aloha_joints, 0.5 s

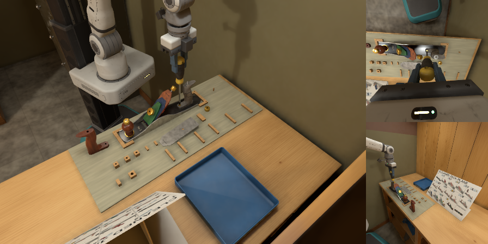R joints 7 6 103 0 72 2, 497 -52 1027, 0 0 -100, 16 99 0, 31. Torso joints 367. Camera 893 -594 1510, -38 54 -75, 81 58 1
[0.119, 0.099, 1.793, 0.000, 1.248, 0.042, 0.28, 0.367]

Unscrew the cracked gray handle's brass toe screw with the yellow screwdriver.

[0.123, 0.106, 1.788, -0.002, 1.252, -1.184, 0.20, 0.367]
